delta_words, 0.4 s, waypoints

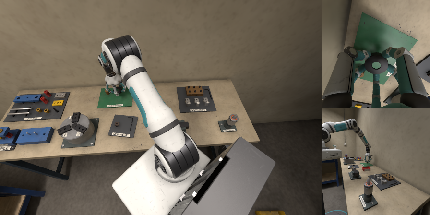R -304 773 678, 0 100 0, -45 0 -89, 52, tips 0 -34 146, 33 -10 146, 20 28 146, -20 28 146, -32 -11 146. Camera 842, 0 83 56, 100 0 0

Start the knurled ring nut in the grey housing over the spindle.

R right 8 up 39 away 1 tipaway 0 close 14t500519491i473508486m483477486r517477486l527509486
